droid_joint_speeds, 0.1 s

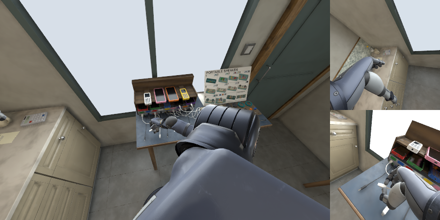R joints -23 27 5 108 25 -41 33, 417 -332 56, 17 31 -94, 93 -37 4, 1, tips 18 35 106, 18 57 108, 6 45 63, -10 43 56, -22 42 50. L joints 84 15 -50 88 45 -108 51, 607 60 520, 0 0 -100, -100 0 0, 96, tips 15 12 123, 21 -106 124, 4 -106 125, -13 -107 122, -28 -104 102. Torso joints 910. Base. Head -53 50. Camera 96 -61 757, 39 -51 -76, -79 -61 0

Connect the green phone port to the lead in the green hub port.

[0.19, -0.81, 0.33, 0.17, -1.24, -0.50, 0.83, 1.00, 0.000, 0.000, 0.000, 0.000, 0.000, 0.000, 0.000, 0.000, 0.000, 0.000, 0.000, 0.000, 0.000, 0.000, 0.000, 0.01, 0.00, 0.00, 0.00, 0.00, -0.01, 0.00, 0.00, 0.000, 0.000, 0.000, 0.000, 0.000, 0.000, 0.000, 0.000, 0.000, 0.000, 0.000, 0.000, 0.000, 0.000, 0.000, -0.003, 0.000, 0.000, 0.00, 0.00, 0.00]
